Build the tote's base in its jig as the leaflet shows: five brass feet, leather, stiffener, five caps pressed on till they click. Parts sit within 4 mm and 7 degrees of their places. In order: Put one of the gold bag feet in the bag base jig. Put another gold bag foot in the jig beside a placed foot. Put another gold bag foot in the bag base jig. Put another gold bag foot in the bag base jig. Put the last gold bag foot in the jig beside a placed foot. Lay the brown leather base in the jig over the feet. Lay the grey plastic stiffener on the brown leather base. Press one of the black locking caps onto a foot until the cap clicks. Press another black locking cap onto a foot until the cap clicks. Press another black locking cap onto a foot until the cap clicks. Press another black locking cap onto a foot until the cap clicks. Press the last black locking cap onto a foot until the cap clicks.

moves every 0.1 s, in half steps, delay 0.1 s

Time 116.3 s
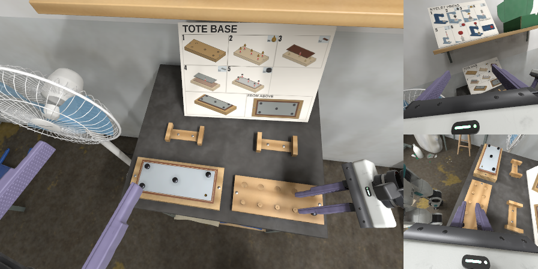C565 R548653268434575498497500600028e653603223 L457569269539507592592507461128e410633185

R545522482500492500500e498368490
R545534487500494500500e495428490
R529546492500496500500
R513550495
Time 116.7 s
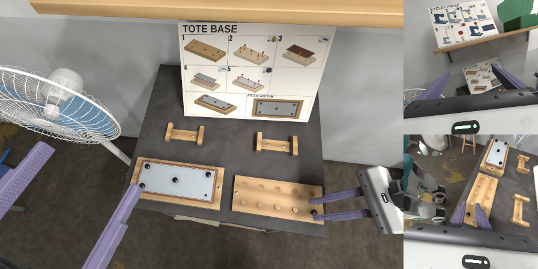C565 R558658264435575494491500600028e654579220 L457569269539507592592507461128e410633186

R503540497
R500522500
R500510500
hold
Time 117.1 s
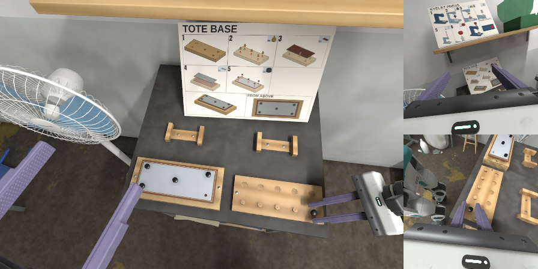C565 R560666263435575493490500600028e654585221 L457569269539507592592507461128e410633186

hold
hold
hold
R500500500500498500472
hold
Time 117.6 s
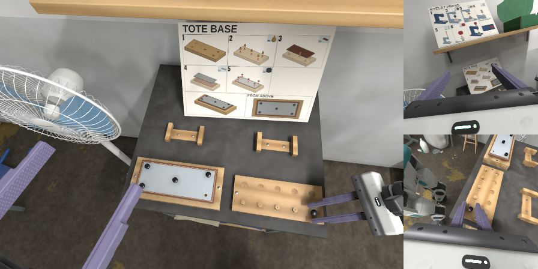C565 R560667263435576494490500600028e654585221 L457569269539507592592507461128e410633185

hold
hold
hold
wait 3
R500488500
